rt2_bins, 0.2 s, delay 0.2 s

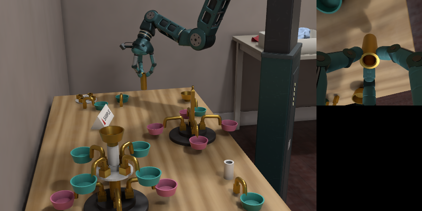R 479 -25 109, 0 1 -100, -30 -95 0, 22, tips 0 -19 151, 17 10 151, -16 9 151. Base. Camera -359 1557 598, 41 -85 -34, -90 -43 -2

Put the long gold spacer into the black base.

0 128 128 140 128 128 128 243 128 128 128 128 128 128 128 128 128 128 128 128
